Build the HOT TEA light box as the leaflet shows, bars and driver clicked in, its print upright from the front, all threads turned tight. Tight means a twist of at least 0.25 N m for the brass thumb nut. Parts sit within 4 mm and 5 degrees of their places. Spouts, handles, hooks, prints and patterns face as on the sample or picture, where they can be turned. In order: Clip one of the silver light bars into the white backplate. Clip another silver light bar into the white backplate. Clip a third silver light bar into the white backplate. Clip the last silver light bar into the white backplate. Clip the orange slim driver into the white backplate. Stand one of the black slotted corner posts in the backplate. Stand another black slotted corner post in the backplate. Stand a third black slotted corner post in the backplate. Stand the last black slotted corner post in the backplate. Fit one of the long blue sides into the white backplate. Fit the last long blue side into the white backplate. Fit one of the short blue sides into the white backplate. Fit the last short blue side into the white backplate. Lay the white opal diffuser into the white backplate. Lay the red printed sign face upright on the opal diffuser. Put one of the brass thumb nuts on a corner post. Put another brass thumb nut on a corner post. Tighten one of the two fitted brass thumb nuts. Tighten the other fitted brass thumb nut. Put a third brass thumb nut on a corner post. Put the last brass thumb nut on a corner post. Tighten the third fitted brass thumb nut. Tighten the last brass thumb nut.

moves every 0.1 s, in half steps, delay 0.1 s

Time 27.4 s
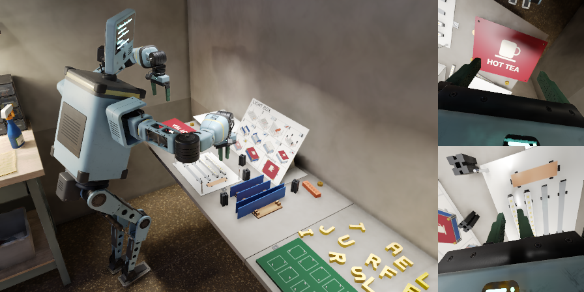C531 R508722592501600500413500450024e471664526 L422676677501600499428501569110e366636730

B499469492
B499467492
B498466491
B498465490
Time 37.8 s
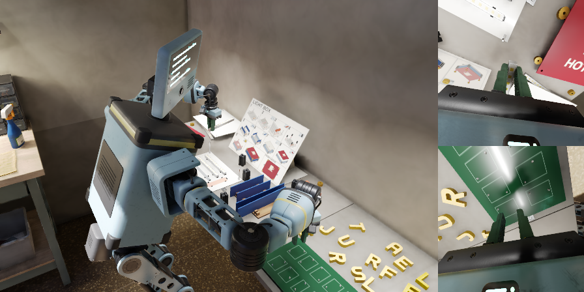C531 R573722461501600499404500471024e522664403 L488712651501600500425500567014e412661660

L460522441500462502500e476500501
L464522442498462502500
L471520438498462500500
L477520437500462500500
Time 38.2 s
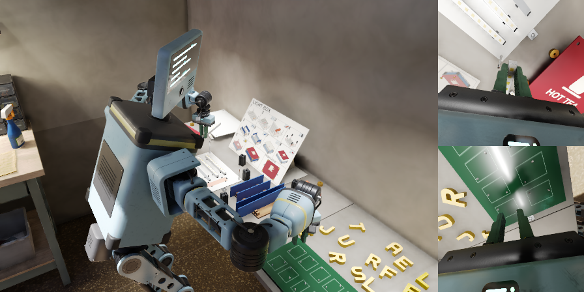C531 R573722461500600499404500471024e522664403 L479716638500600501410500543014e406662660

L483520438500462500500
L487520434500462500500
L493520435500464500500
L500522432500464500500
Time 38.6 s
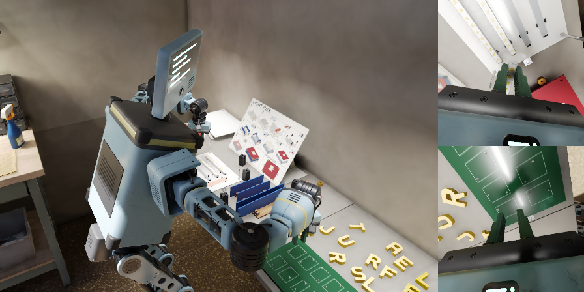C531 R573722461501600499404500471024e522664403 L475721625500600501401500517014e407664660

L506522432500462500500e551506496
L510522431500462500500
L516520427500462500500
L522520426500462500500
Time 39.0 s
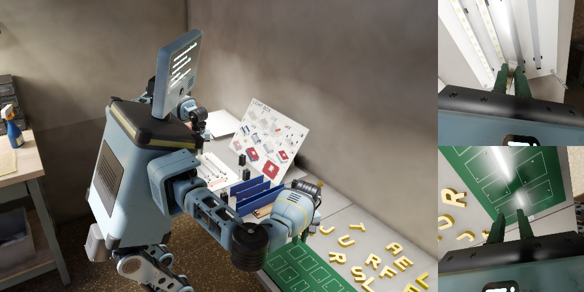C531 R573722461500600499404500471024e522664403 L476726610500600501401500489014e418666659

L529520425500462498500
L532520427500464498500
L534524429498466500500e580518467
L535526438500470500500
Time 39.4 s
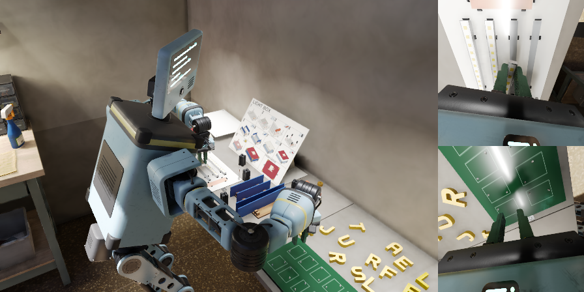C531 R573722461501600499404500471024e522664403 L482730594500600501407500463014e435671654

L528526453500476500500
L520524468500484498500
L510520485500492498500
L503516494
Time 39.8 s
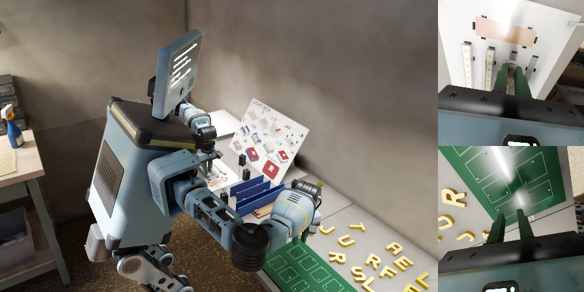C531 R573722461500600499404500471024e522664403 L488735584500600501415500447014e447675648

hold
hold
hold
L500504500498500500500
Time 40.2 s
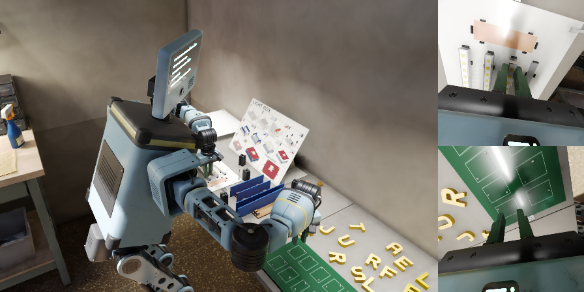C531 R573722461501600499404500471024e522664403 L488738583500600501416501446014e448676647

L498508500
L498512500
L500514500
L500514500
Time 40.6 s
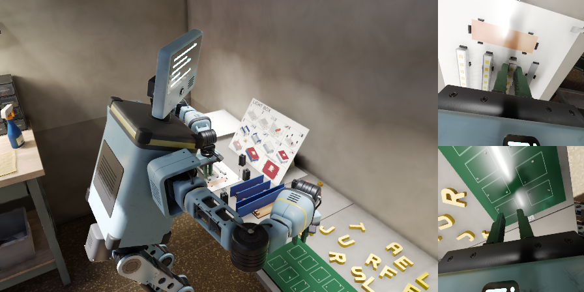C531 R573722461501600499404500471024e522664403 L488739583500600500416500446014e447677647

L500510500498500500513
L500506500498500500500
hold
hold
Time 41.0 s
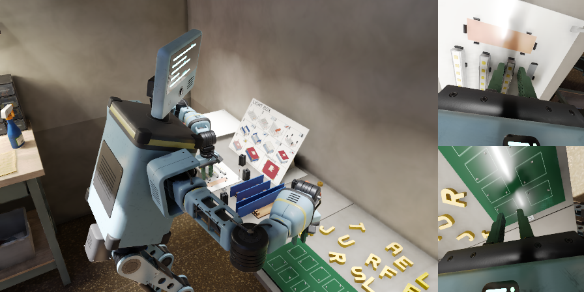C531 R573722461501600499404500471024e522664403 L487740582500600499416500445026e447678647

hold
L505504507
L503502512
L491500525
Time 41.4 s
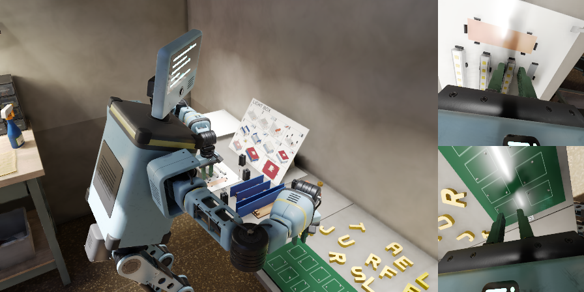C531 R573722461501600499404500471024e522664403 L488740583500600499416499445027e447678647

L480498536
L473496541
L471498543502500500500
L473500541
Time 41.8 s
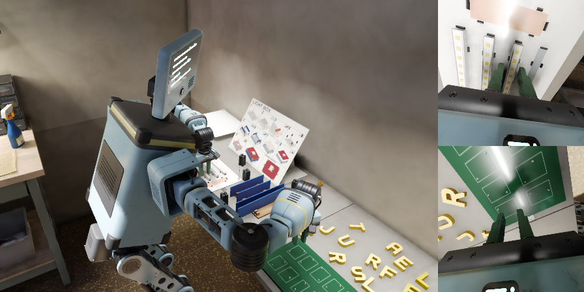C531 R573722461501600499404500471024e522664403 L483740591500600499416500445027e440677652

L478502536
L485502524e471490511
L492504513
hold
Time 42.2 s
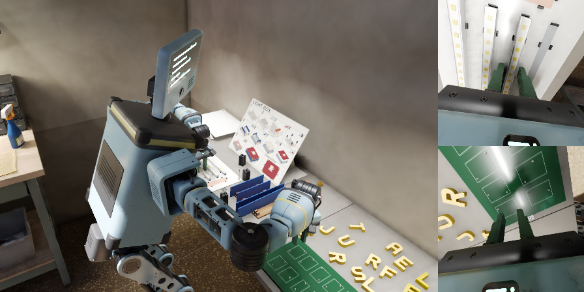C531 R573721461501600499404500471024e522664403 L479740597500600500416500445027e431676655

hold
L500500500
L500500500500500500473
hold
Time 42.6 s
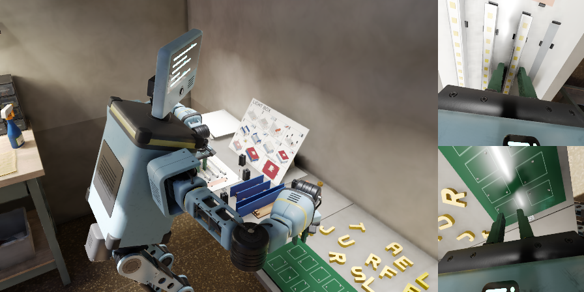C531 R573722461501600499404500471024e522664403 L479741597500600500416500445026e430676655

L500500500
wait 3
L500504500
L500510500
L500518500
L500524500
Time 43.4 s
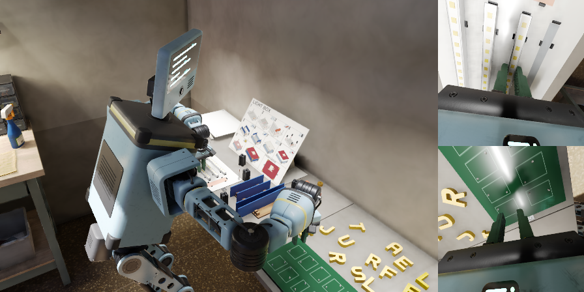C531 R573722461501600499404500471024e522664403 L479741597500600500416500445014e430676655

L500528500498500502500
L500530500
hold
L500528500
L500520500
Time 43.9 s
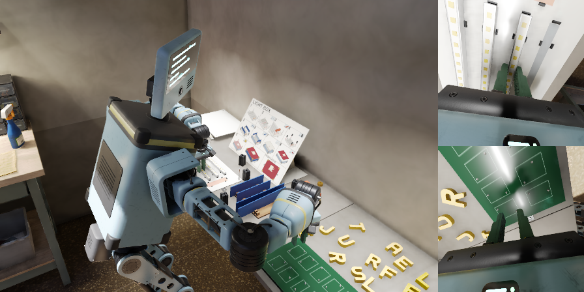C531 R573722461501600499404500471024e522664403 L479741597500600500416500446014e430676655

L500510500
L500504500
L500498500
L500496500
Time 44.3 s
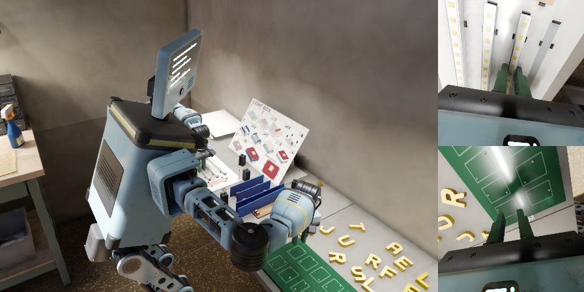C531 R573722461500600499404500471024e522664403 L479741597500600500416500446014e430676655

hold
hold
L500496500498500500510
hold
hold
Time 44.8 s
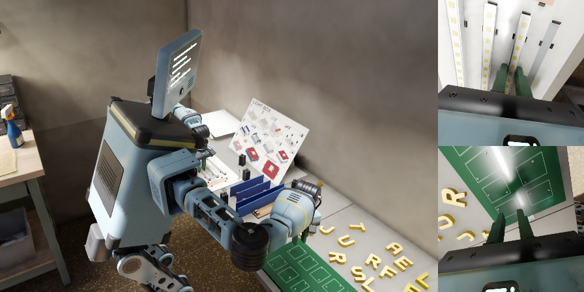C531 R573722461501600499404500471024e522664403 L479741597500600500416500446023e430676655

L500500500500500502500
hold
hold
L498500500
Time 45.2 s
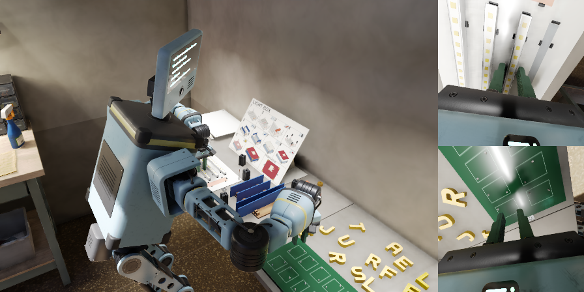C531 R573722461501600499404500471024e522664403 L479740597499600500416499446024e430676655

L498492502
L500478504
L502460516
L505444531500502500500
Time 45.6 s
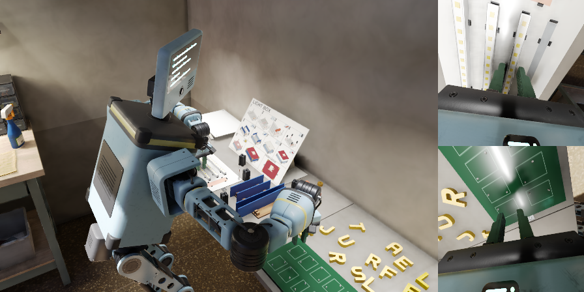C531 R573722461501600499404500471024e522664403 L479737598499600500416499446024e430675656

L506434553500504500500
L506434571500506500500
L507440583500506500500e444462514
L507446593500508500500e447466510
